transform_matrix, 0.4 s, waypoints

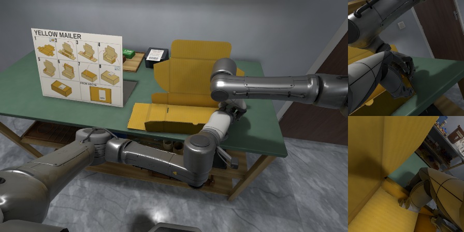R 604 -152 26, -5 23 -97, 6 -97 -23, 7, tips 15 28 134, 25 51 135, 6 50 135, -11 53 131. L 506 -140 74, 43 -35 -83, -82 24 -52, 49, tips 13 -18 134, 25 -83 135, 7 -84 135, -11 -84 131. Base. Camera 127 10 562, 65 8 -76, 12 -99 0
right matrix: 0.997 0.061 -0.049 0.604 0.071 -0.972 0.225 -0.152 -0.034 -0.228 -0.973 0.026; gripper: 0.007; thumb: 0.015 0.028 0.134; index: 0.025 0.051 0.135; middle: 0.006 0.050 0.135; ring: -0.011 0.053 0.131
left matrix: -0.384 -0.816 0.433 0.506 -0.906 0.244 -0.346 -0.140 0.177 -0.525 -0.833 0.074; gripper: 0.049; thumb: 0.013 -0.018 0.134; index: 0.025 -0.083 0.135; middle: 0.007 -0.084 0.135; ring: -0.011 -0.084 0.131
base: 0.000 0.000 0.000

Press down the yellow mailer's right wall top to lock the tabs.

right matrix: 0.997 0.064 -0.052 0.603 0.074 -0.971 0.229 -0.151 -0.036 -0.232 -0.972 0.024; gripper: 0.010; thumb: 0.015 0.026 0.134; index: 0.025 0.053 0.135; middle: 0.006 0.052 0.135; ring: -0.011 0.056 0.131
left matrix: -0.373 -0.841 0.392 0.511 -0.910 0.249 -0.333 -0.139 0.182 -0.481 -0.857 0.057; gripper: 0.047; middle: 0.004 -0.078 0.138
